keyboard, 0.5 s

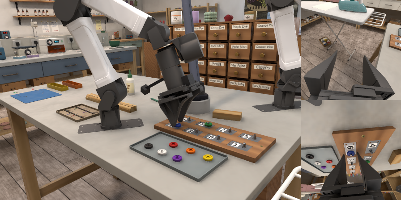R 60 260 652, 29 93 -23, 60 1 80, 35. L 548 177 614, -24 41 -88, -92 19 34, 75. Camera 290, -1 29 96, 100 5 0

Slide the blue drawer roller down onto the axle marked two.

R> d2 f5 s1
